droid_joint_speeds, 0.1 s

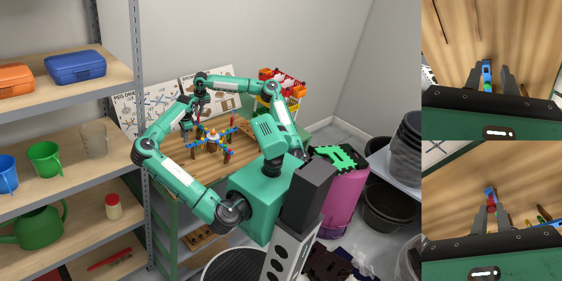R joints 122 28 -114 74 -62 90 62, 683 -204 179, 0 0 -100, -38 -92 0, 17. L joints 112 16 -93 86 -70 93 -42, 581 -5 162, 2 -1 -100, 92 -39 2, 34. Torso joints 455. Base. Camera -418 921 1166, 53 -60 -60, -71 -70 7

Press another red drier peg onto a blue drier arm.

[-0.01, 0.01, 0.00, 0.01, -0.01, -0.01, 0.00, 1.00, 0.00, 0.00, 0.00, 0.00, 0.00, 0.00, 0.00, 0.69, 0.000, 0.000, 0.000, 0.00]
